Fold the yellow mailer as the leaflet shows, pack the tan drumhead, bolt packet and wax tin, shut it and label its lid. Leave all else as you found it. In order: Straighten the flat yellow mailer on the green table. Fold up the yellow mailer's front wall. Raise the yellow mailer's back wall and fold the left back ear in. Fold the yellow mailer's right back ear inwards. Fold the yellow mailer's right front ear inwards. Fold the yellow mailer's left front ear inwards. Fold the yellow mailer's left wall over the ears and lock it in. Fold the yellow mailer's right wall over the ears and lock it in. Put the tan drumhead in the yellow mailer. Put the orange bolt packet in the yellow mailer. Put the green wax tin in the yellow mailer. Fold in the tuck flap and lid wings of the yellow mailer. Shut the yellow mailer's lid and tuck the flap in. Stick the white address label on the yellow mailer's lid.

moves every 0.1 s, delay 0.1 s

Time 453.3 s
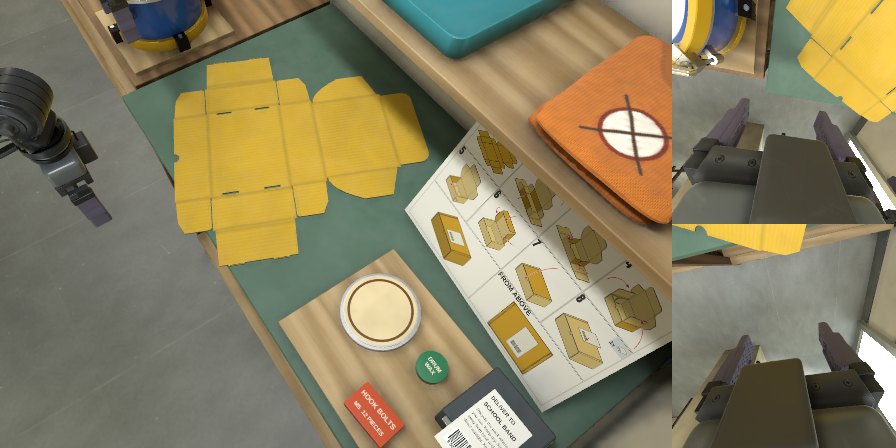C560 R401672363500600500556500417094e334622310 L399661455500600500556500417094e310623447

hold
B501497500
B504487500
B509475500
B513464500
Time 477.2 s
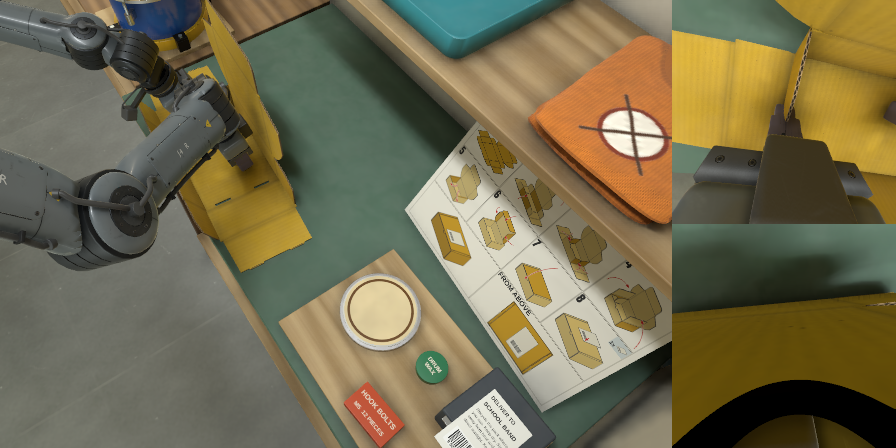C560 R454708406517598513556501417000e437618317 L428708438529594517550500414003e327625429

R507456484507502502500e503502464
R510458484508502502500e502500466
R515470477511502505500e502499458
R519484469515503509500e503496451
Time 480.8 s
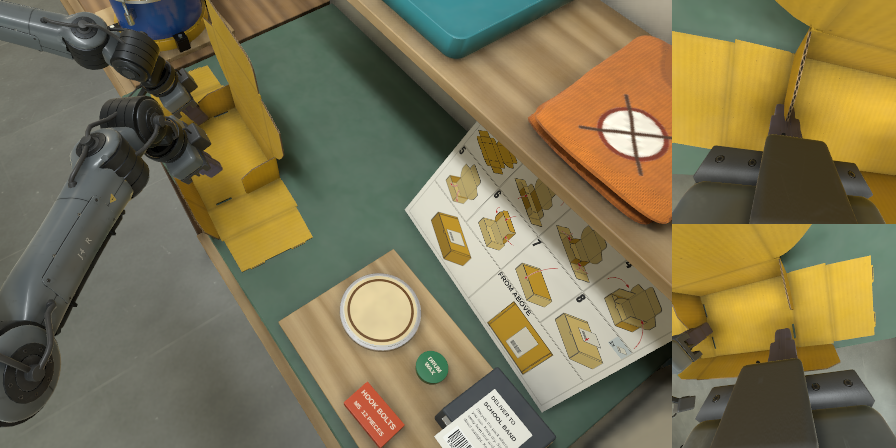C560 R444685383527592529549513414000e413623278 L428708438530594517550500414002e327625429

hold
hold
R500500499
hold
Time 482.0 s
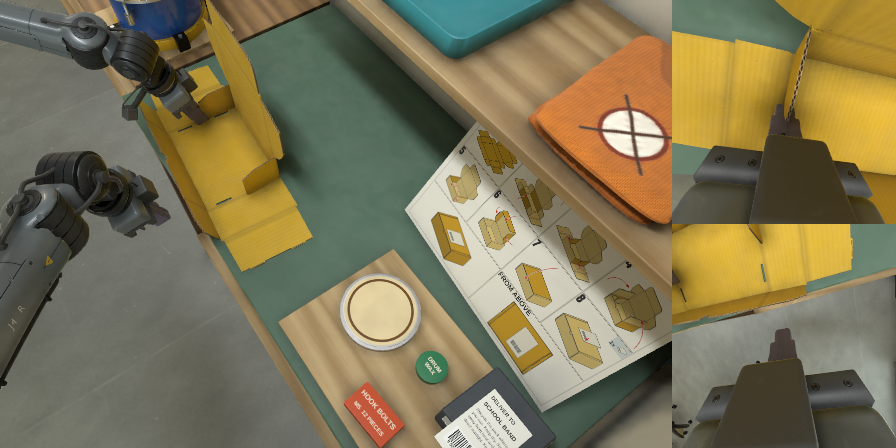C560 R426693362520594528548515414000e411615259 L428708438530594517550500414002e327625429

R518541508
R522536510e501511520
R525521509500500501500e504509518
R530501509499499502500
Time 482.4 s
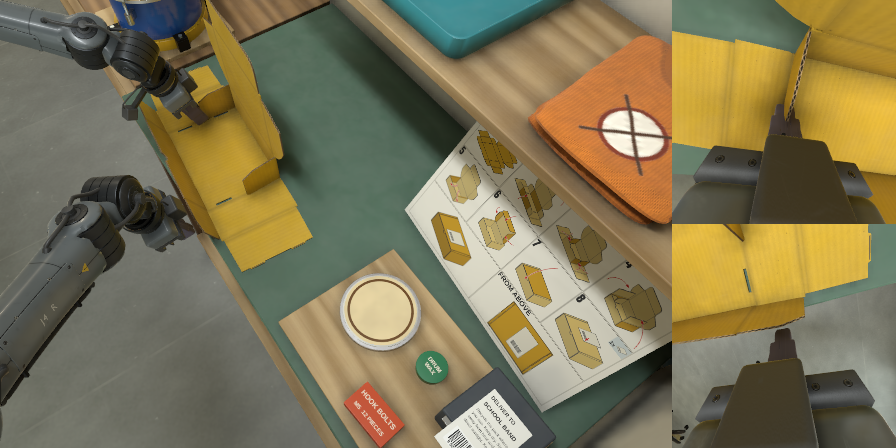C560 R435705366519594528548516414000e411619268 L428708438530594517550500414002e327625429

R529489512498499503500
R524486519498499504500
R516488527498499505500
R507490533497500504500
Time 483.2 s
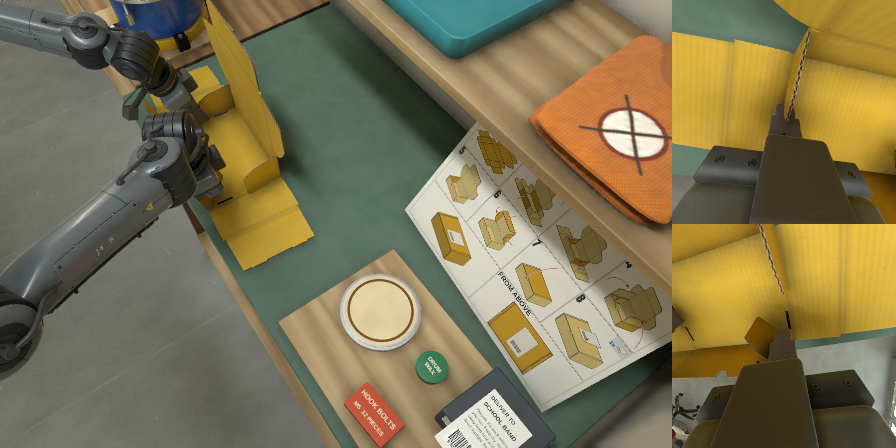C560 R441699388502598519548516414000e405628298 L428708438530594517550500414002e327625429

R473508509496499507500
R487504503
R504492500500500498500
R517475502502501493500
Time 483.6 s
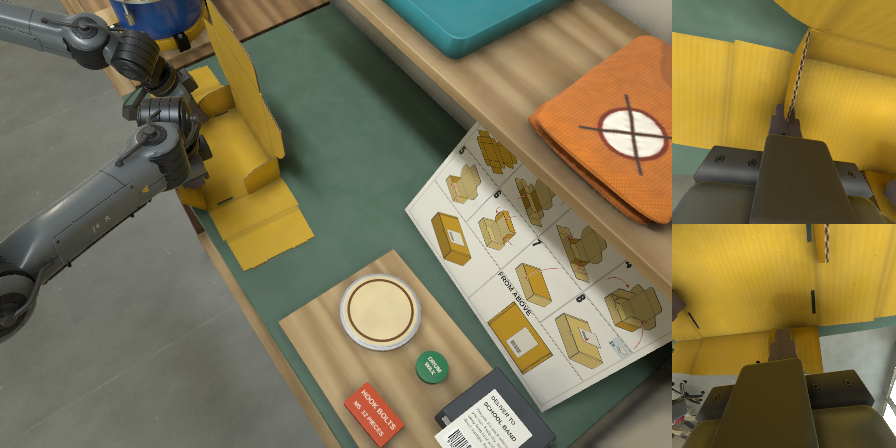C560 R436698391499599516548515414000e402629303 L428708438530594517550500414002e327625429

R523466503503502489500
R523467501503501488500
R519474498503501487514
R512485496503501486500
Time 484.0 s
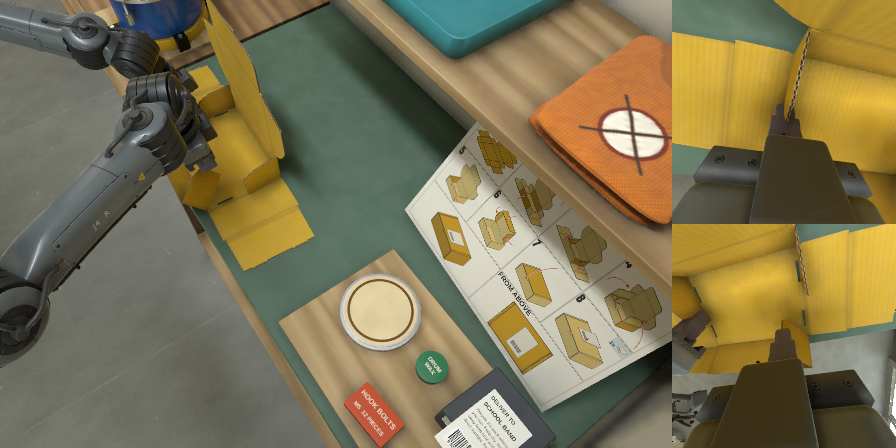C560 R444685391518596520549509413000e411627295 L428708438530594517550500414002e327625429

R507494493503501485527
R505497490504501485500
R503499488504500486538
R502500489503500487500
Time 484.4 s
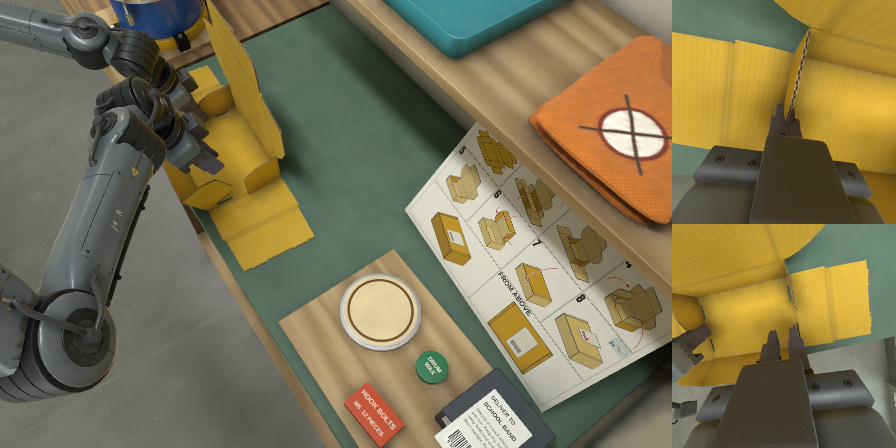C560 R446683388537589525549503413031e439616286 L428708438530594517550500414002e327625429

R502500489502501489500e541476511
R501501492501500494500e519488507
hold
R499500500500500500500
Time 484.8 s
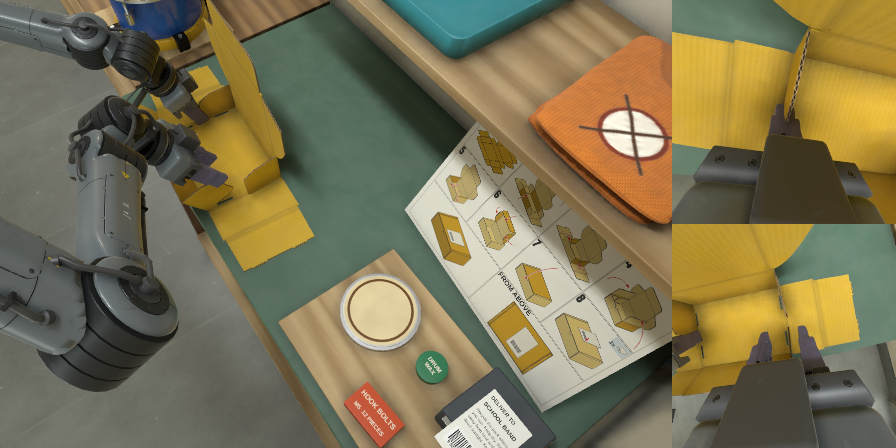C560 R447683385547584526549500413040e450610289 L428708438530594517550500414002e327625429

R499500500
hold
hold
R502515500
R504529501
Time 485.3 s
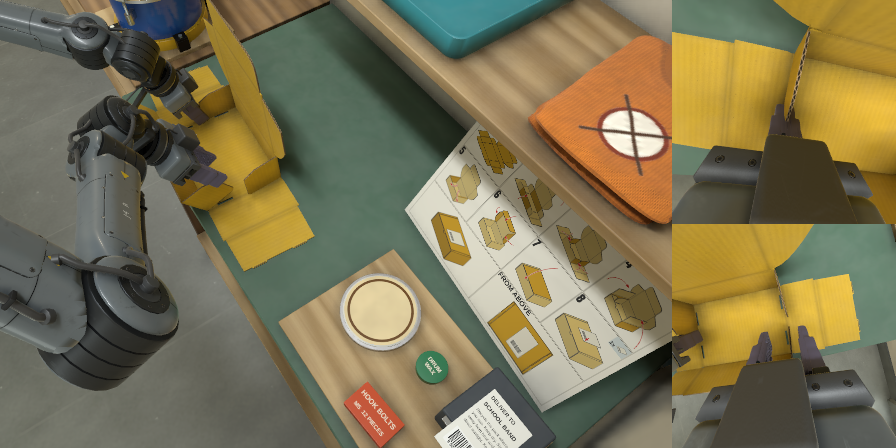C560 R447684385547584526549500413040e449610290 L428708438530594517550500414002e327625429

R504533501
R505531501500499500500
R505528501
R505522502
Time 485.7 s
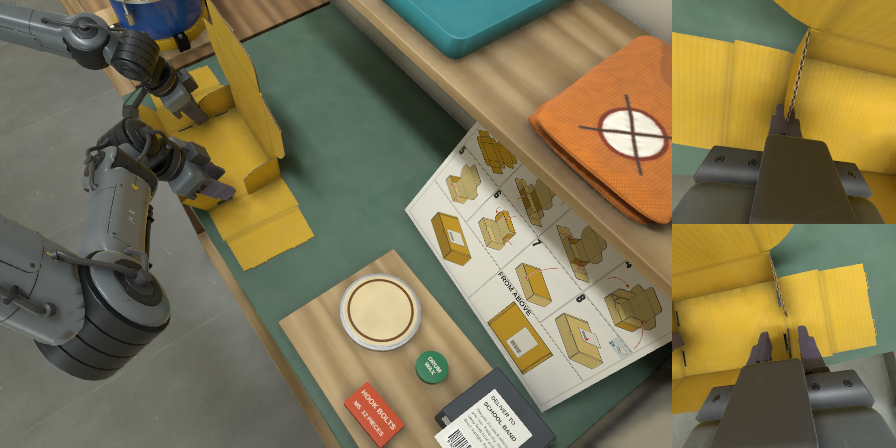C560 R449699386547584526549500413040e445614293 L428708438530594517550500414002e327625429

R509514505
R514508507500500500496
R515505508
R514505507500500500490e501500507
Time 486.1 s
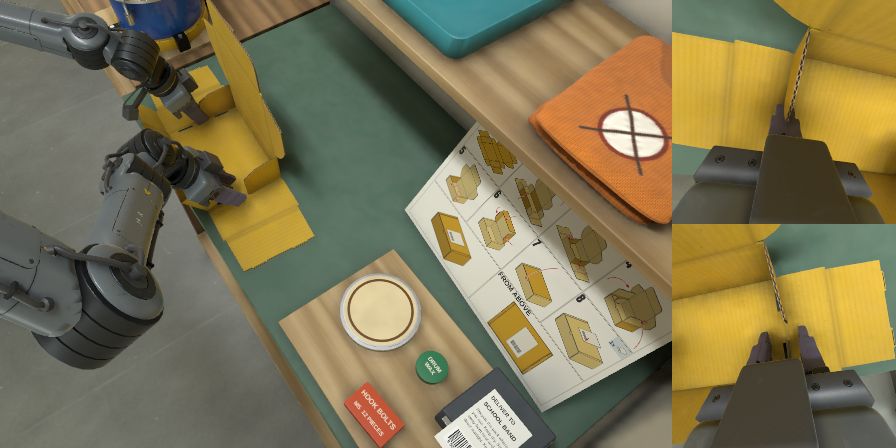C560 R454704389547584527549500413040e443615296 L428708438530594517550500414002e327625429

R513507506
R512508505
R506506502
hold
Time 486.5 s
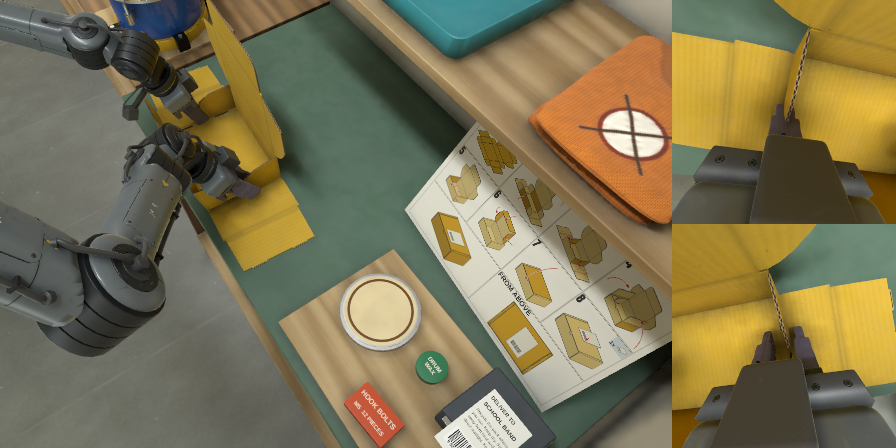C560 R460706392546585526549500413030e443616299 L428708438530594517550500414002e327625429

hold
R499502498500500499470
hold
hold
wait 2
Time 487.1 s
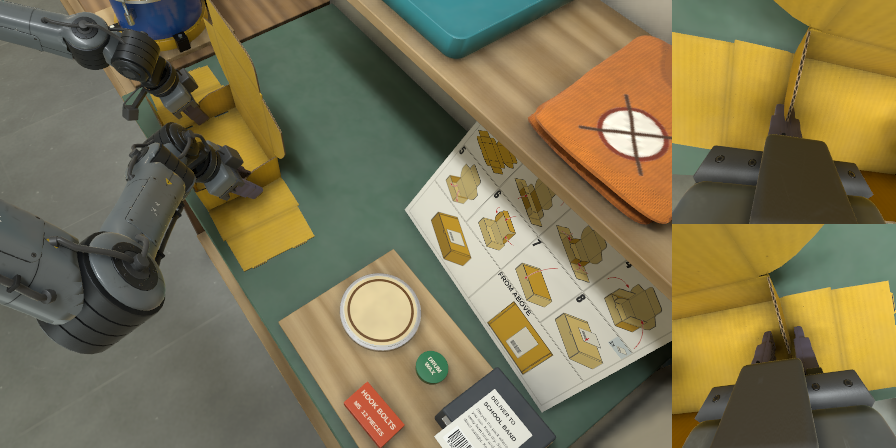C560 R460706392546585526549500413029e443616299 L428708438530594517550500414002e327625429

hold
hold
R499503497
hold
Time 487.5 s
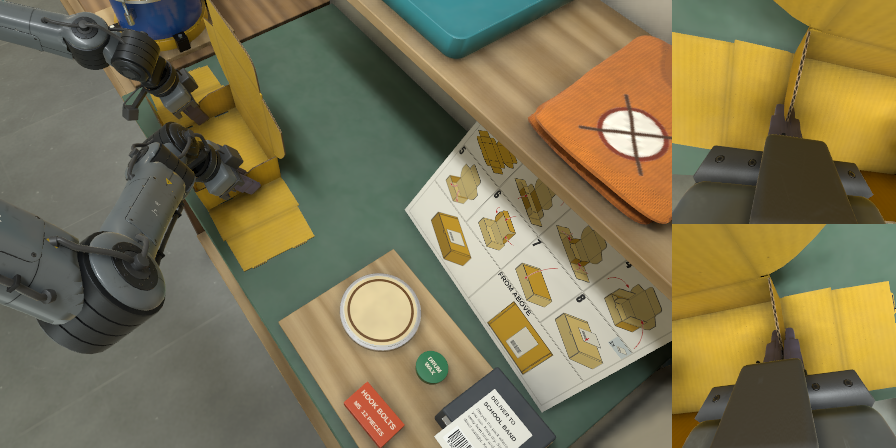C560 R460706393546585526549500413007e443616299 L428708438530594517550500414002e327625429

R499506497 L498508500
R497509496 L496507499
R490510491500498499500 L487507493500498500500
R481510485499497499500 L476507485500497500500
R473510480499496499500 L468507479500496500500
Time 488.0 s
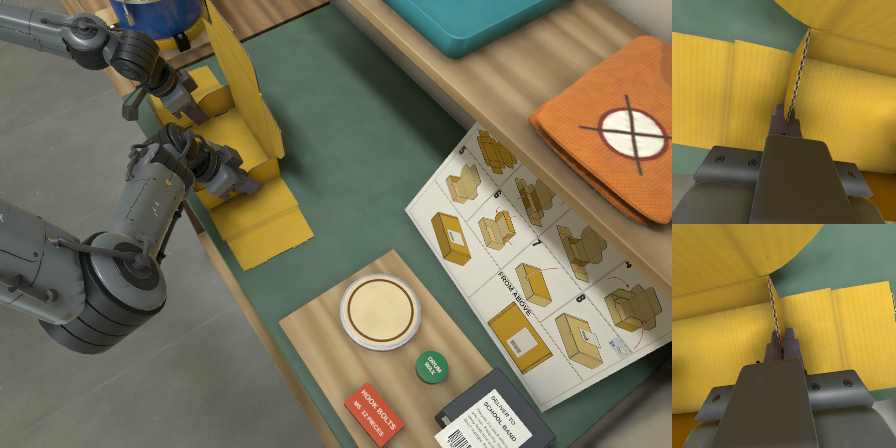C560 R458706391546585527551500414007e443616297 L425708436529594518552500415002e323625429

R471510478499496500500 L466507477500496500500
R473510479499496500500e503497493 L467507477500497501500
R474510480499496499500 L469507479500497501500
R482513485 L478507485
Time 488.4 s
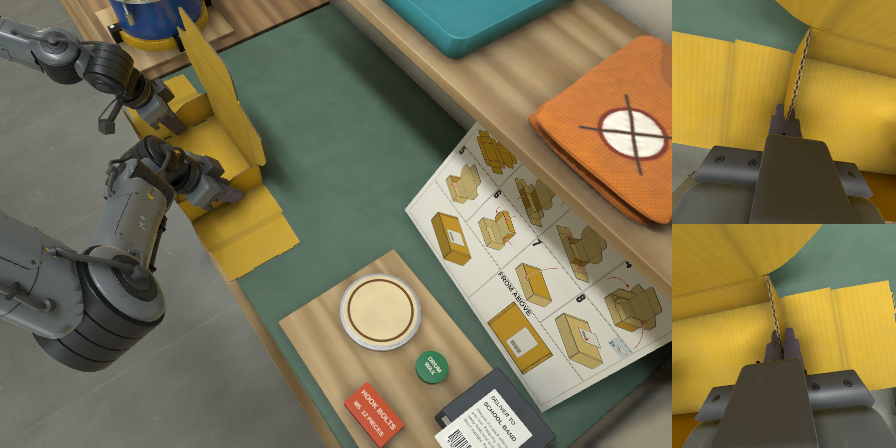C560 R449706386544585530555500417007e444614293 L414708428528594520557500418002e314624429

R489515490
R492516491499499499500
hold
hold
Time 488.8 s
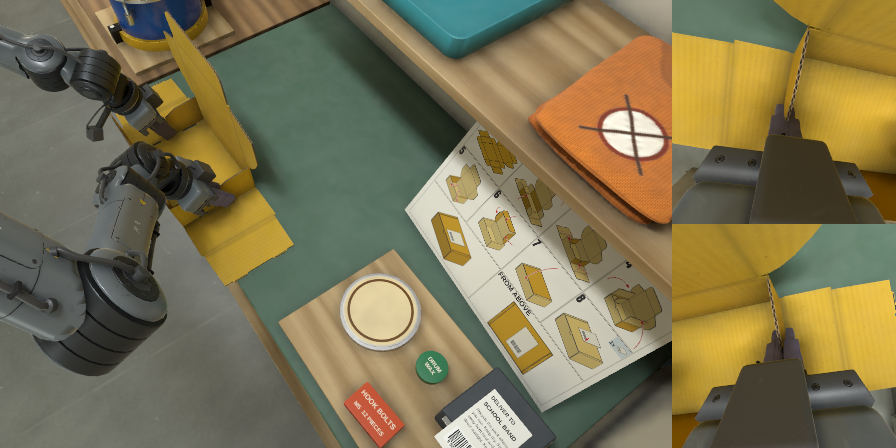C560 R448706385543585531556501417007e444614293 L412708427528594520557500418002e312624429

R492516490499500499500 L496501497
hold
hold
hold
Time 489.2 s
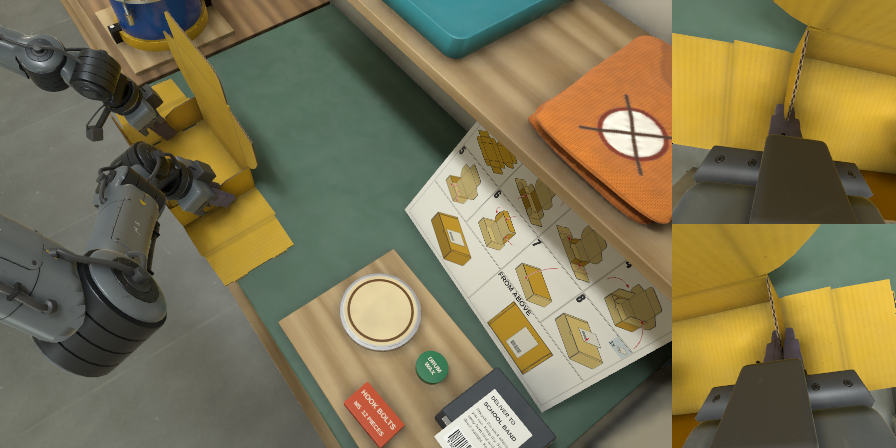C560 R448706385544585531556501417007e444614293 L412708427528594520557500418002e313624429

L496501498
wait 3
L497501498500500500518
hold
hold
R492515491
hold
hold
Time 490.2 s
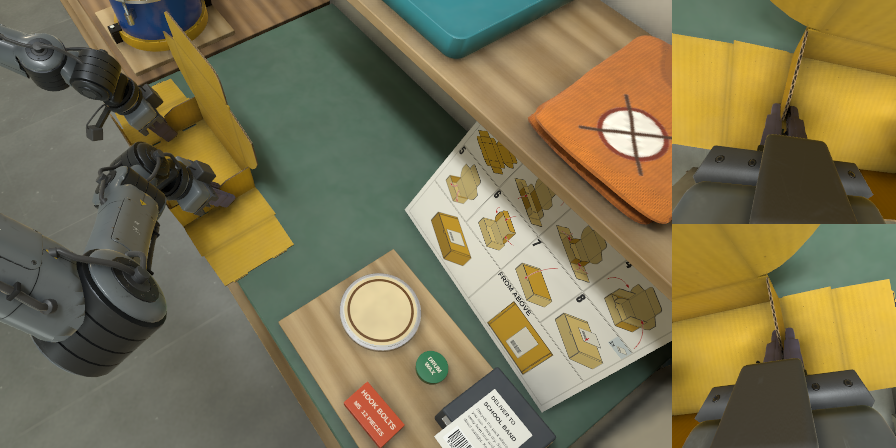C560 R448706385543585531556501417007e444614293 L412708427528594520557500418020e313624429

L496501498500500500514
L502499496
R492515491 L511496491501500499510
L519492488502500498500
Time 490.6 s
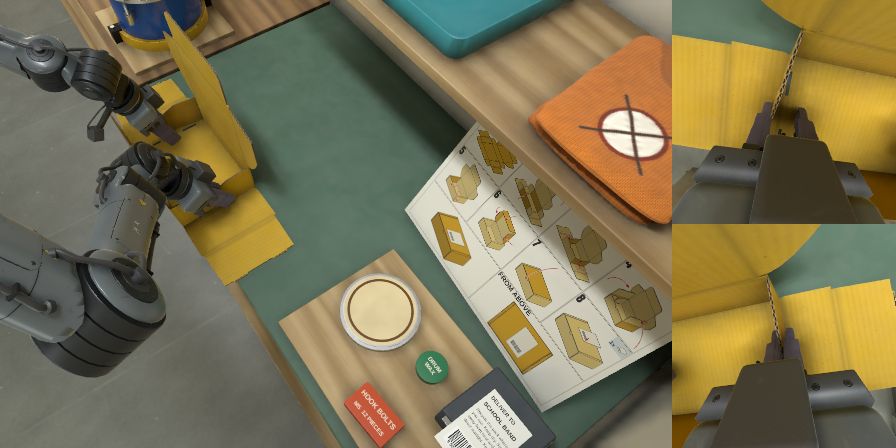C560 R448706385543585530555501417007e444614293 L416706425529593521557500418044e315624429

L522489489502500497500
L525489489503501495500
L528491485504501493500
L530492489504501492500
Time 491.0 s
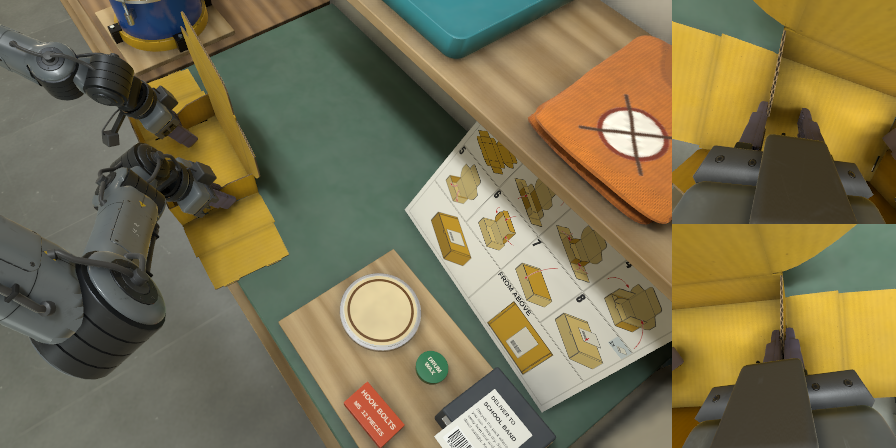C560 R448706385544585530555501416007e444614293 L427702421535590525557500418044e324625430

L527494502505501493500
L517496504504501495500
L506499501
L487492499498500500500
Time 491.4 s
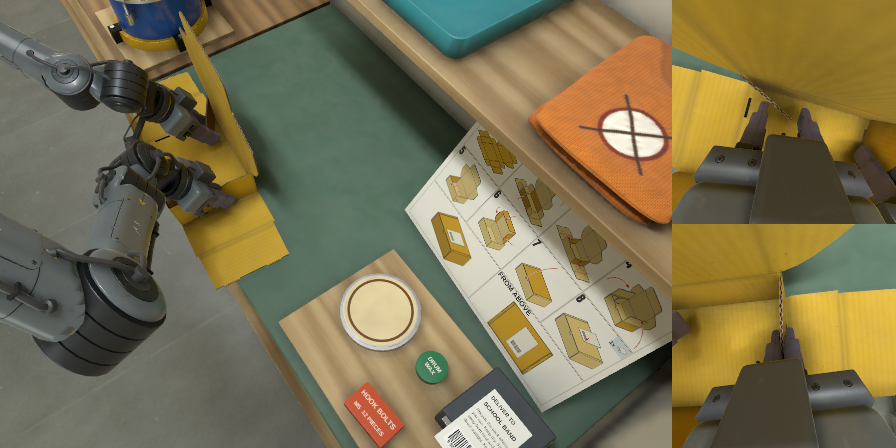C560 R448706385544585529555500416007e444614293 L436700422542586529557500418044e331625431

L470478497495500502491
L457473496493500503500
L455474497492500503460
L452479498492501503460
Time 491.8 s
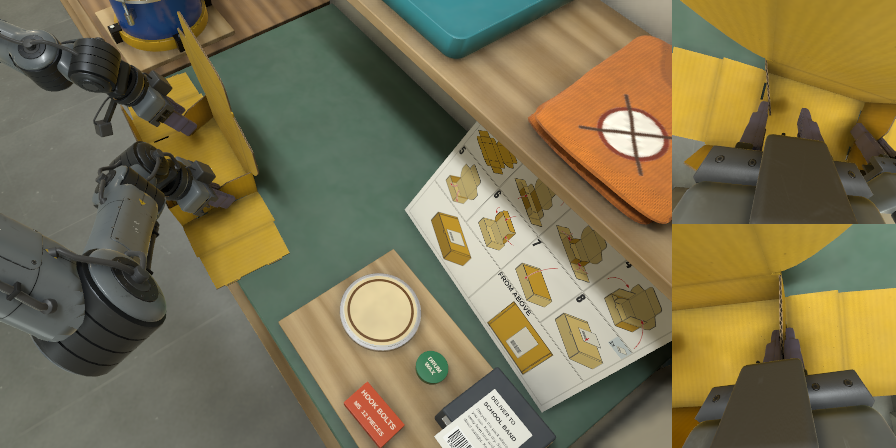C560 R448706385544585529555500417007e444614293 L419688422539590520557493418039e313623433

L449486498491501503460e445490483
L446493496492500502469
L446498492495500502500
L447500489496501502500
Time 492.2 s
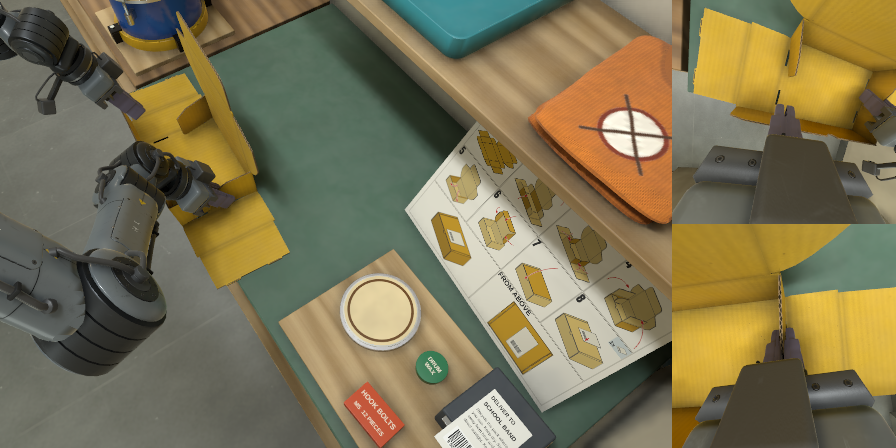C560 R448706385544585529555500417007e444614293 L399684420537592511556487418000e290616427

L448500487497501502500
L451503487497500502500
L457507489497500502500
L474518495e489489505
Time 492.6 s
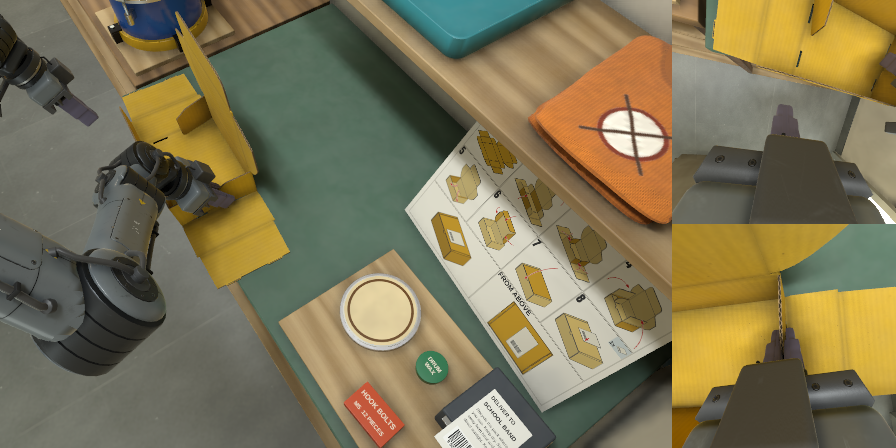C560 R448706385544585529555500417007e444614293 L379685416535594506556485419000e275605429

L495532504
L511538511
L516538512
L518526516499500502500
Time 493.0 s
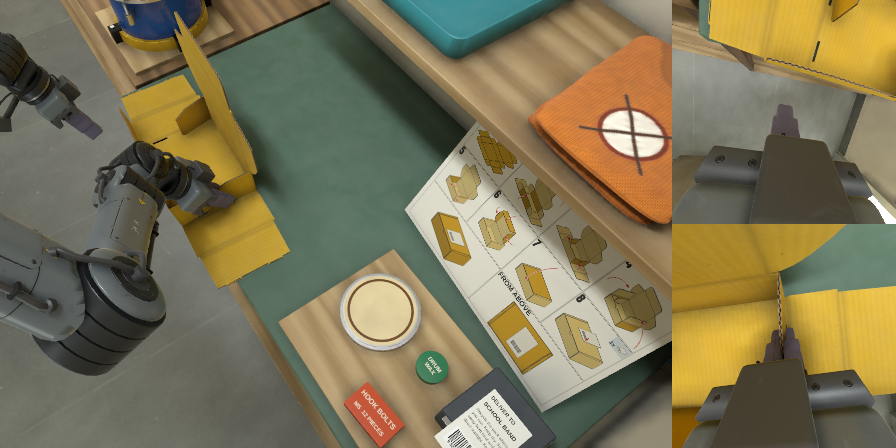C560 R448706385544585529555500417007e444614294 L382701420534594506556485419000e282611427

L520509520498500503500
L523498518498501503500
L526496511497501504500
L529497501497501505500
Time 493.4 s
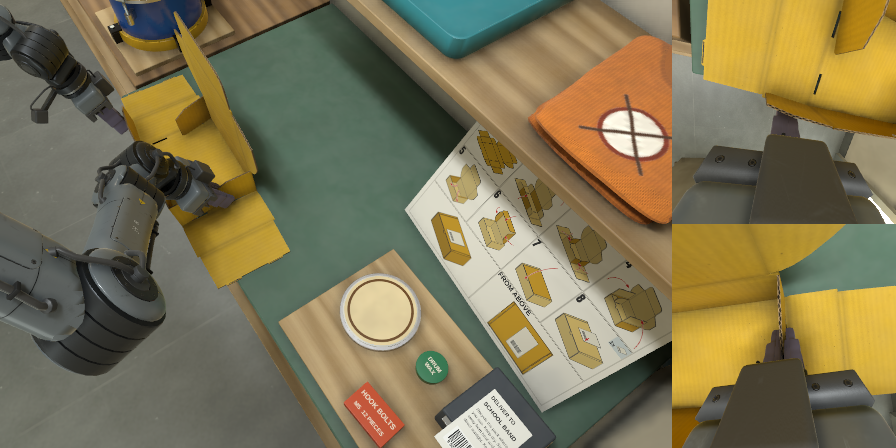C560 R448706385544585529555500417007e444614293 L394702428530595502556485419000e293618426

L530497491497501504500
L526498480496501506500
L520500473494501508500
L513501466493501508500
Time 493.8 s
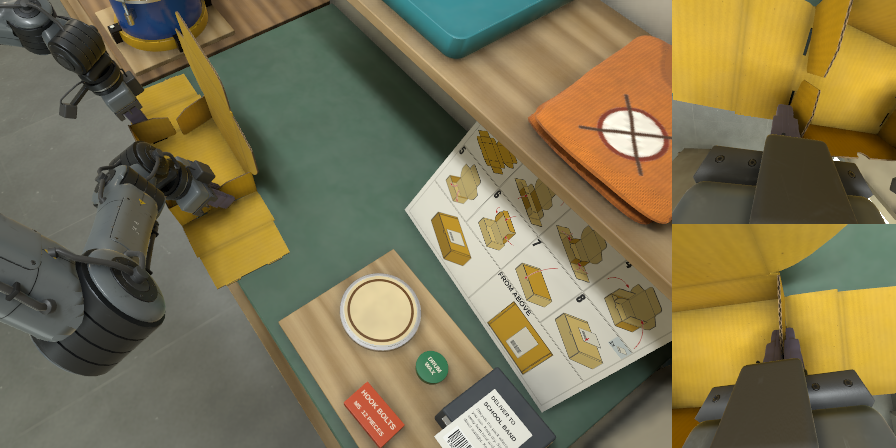C560 R448706385544585530555500417007e444614293 L406701421521598496556485419000e309625418

L501503461494502509500
L494503470496502507500
L494502486
L499490503501499497500
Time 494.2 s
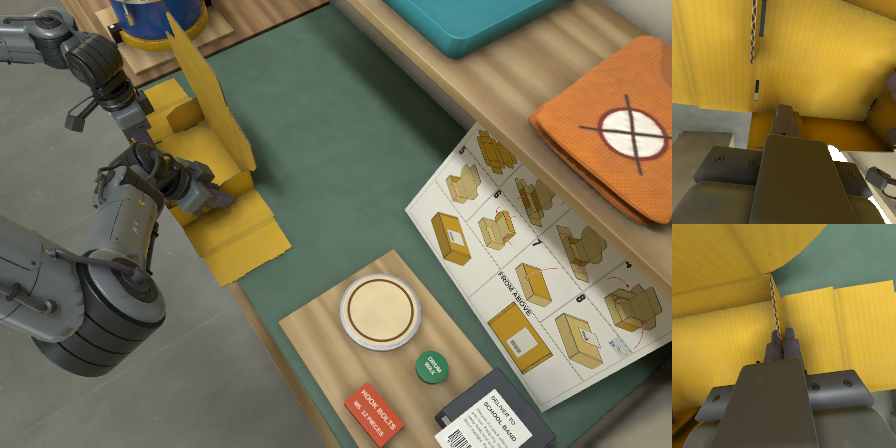C560 R448706385543585530556501417007e444614293 L407702410512599490556485418000e316627410

L506472515504498492510e488497511
L505467522508497488508e476492529
L497472523510497485522
L486482519510498485500
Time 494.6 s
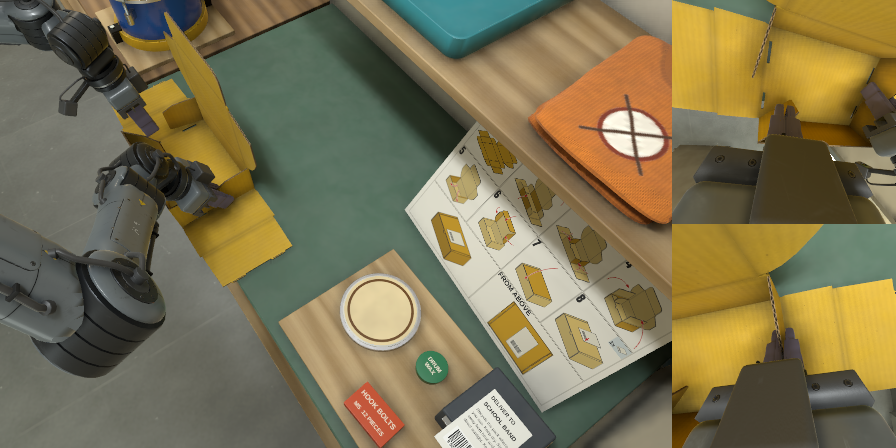C560 R448706385543585530556501417007e444614293 L409689419529596501556484419006e305623422

L480491515510498486500e465466566
L476496514510497486500
L473499515511497485530e475474529
L471502515512496484500e474484502
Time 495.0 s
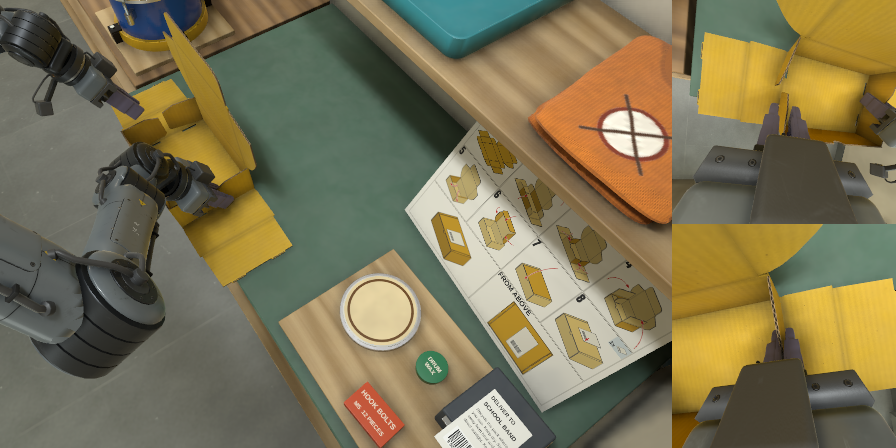C560 R447706385543585530556501417007e444615293 L400686426549585517555484418032e292610444

L469505516514496484506e475490489
L467512517516498485500
L465519516516499486500
L465525512516500487500
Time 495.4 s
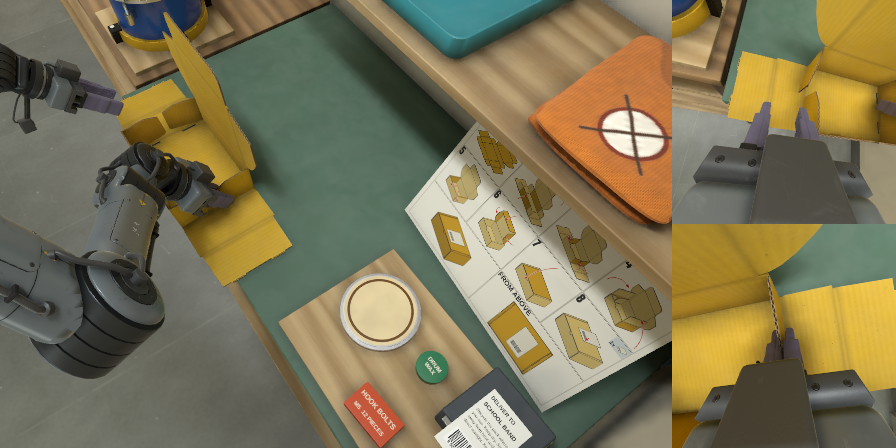C560 R447707385543585530556501417007e444614293 L387691433566566535555489417038e282606439

L467530509516500487500
L470532509516500488500
L475533509514501490500
L486538510508501494500
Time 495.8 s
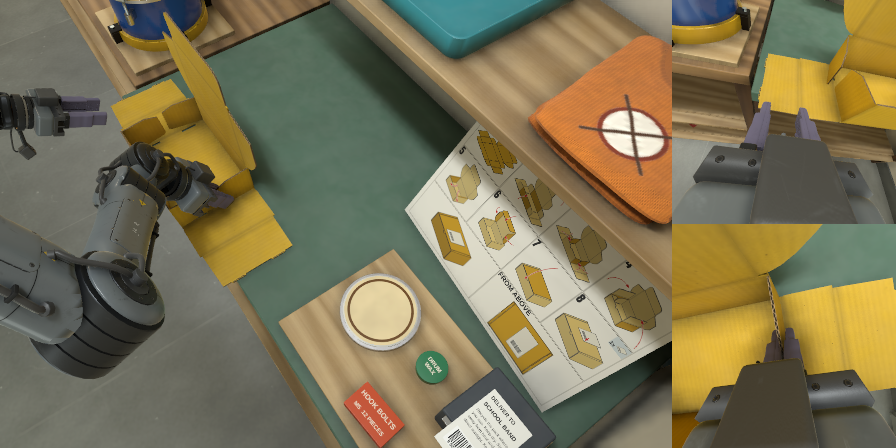C560 R447707385543585530556501417007e444614293 L374705438577543547552500415038e285613426

L496538510502500498500
L499523507
hold
L496502500
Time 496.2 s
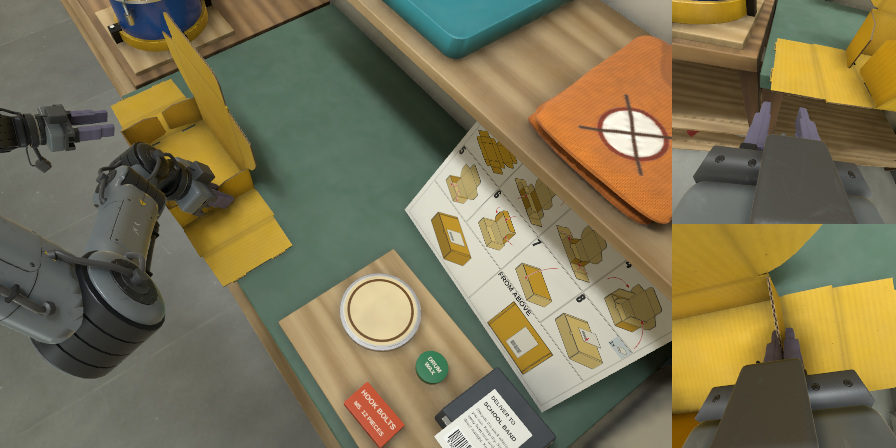C560 R447707385543585530556501417007e444614293 L374715442578540548552500415038e292619420

hold
hold
hold
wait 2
L496501498
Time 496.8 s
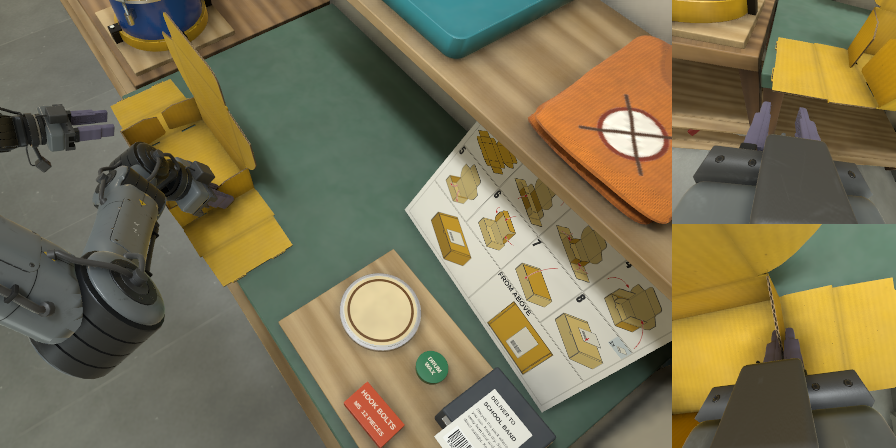C560 R447707385542585530556501417007e444614293 L374715442578540548552500415038e292619421

hold
hold
L497500498
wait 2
L502502502
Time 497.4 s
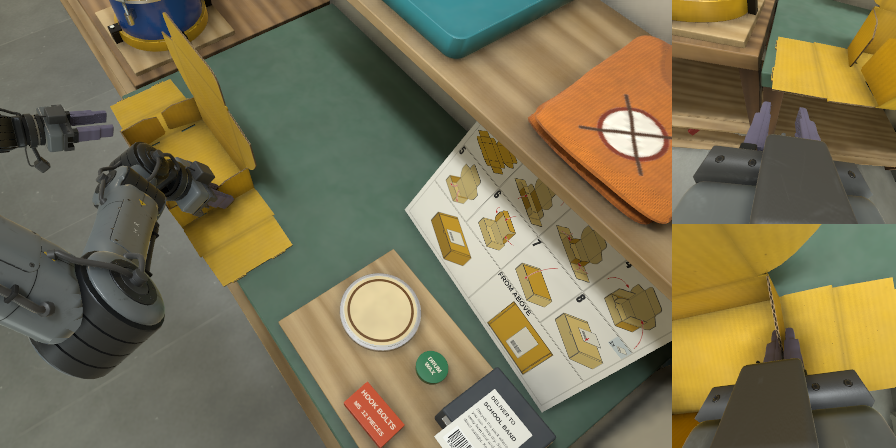C560 R447707385542585530556501417007e444614293 L374715441578540548552500415038e291618420

R495514492 L510505507
R495515492 L514505510
L513504508
L508492506499503501500e499496518
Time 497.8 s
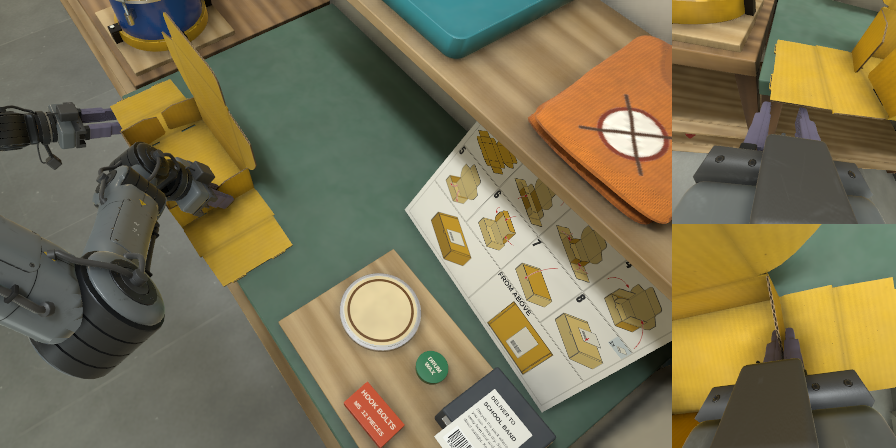C560 R447707385542586530556501417007e444614293 L381716446578540548552500415038e296620421

L502474503499506501500
L501464501500510501500
L506462496500513501500
L513463492499515501500
